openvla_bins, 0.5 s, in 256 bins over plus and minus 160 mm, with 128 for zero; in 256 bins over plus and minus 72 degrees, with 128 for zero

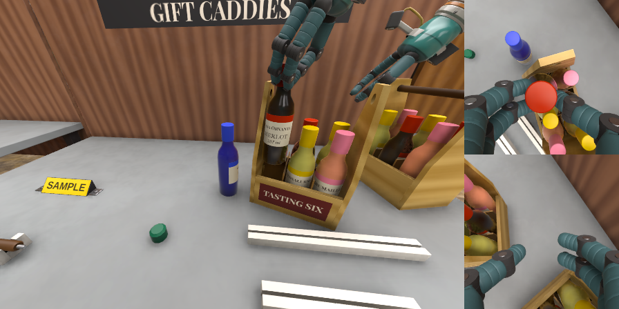R 310 -145 370, -48 58 67, 52 -43 74, 34, tips 0 -26 145, 12 25 146, -12 25 146. L 96 -130 262, -26 69 67, 71 -33 62, 17, tips 0 18 144, 12 -18 146, -12 -13 146. Base. Head 2 29. Camera 286, 0 -88 -48

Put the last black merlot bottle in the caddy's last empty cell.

128 128 128 128 128 128 68 128 128 128 128 128 128 128 128 128 128 136 133 128 128 128 4 128 128 128 128 128 128 128 128 128 128 128 128 128 128
